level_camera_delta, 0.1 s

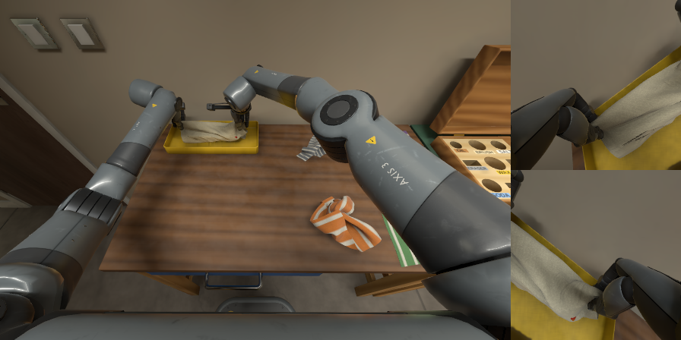R -64 499 615, 1 100 1, -1 -1 100, 0, tips 15 37 124, 24 50 125, 6 51 125, -13 47 121. L -292 501 618, 1 100 0, 0 0 -100, 0, tips 15 -39 124, 24 -51 125, 6 -47 125, -13 -48 121. Base. Head 0 52. Camera 1416, 0 79 62, 100 0 0

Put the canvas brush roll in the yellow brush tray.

R500507503500500500500t505531486i498481491m500491495r500500500 L500508503500500500500t505469486i498520491m500508495r500500500 B500500500 E501500
